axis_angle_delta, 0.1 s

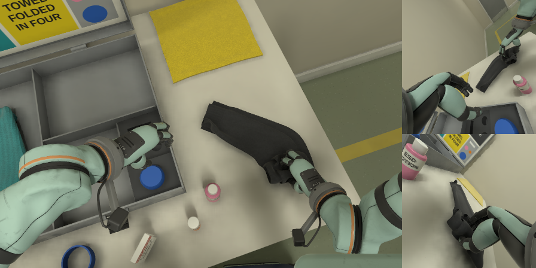R 433 -25 18, 23 6 -97, 94 25 24, 21, tips 13 26 102, 17 58 104, 4 62 104. L 454 241 163, 11 -10 -99, -73 67 -15, 35, tips 12 -15 104, 18 -63 106, 3 -63 105. Base. Camera 283 148 666, 37 2 -93, -6 -100 -5

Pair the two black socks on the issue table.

right position: 0.2 0.1 0.0; rotation: 0.18 -0.98 0.06 1.2; gripper: 0.4; thumb: 0.1 1.0 -0.3; index: 0.0 -0.8 -0.2; middle: 0.0 -0.7 0.0
left position: 0.0 0.0 0.0; rotation: 0.32 0.02 0.95 0.1
base: 0.0 0.0 0.0
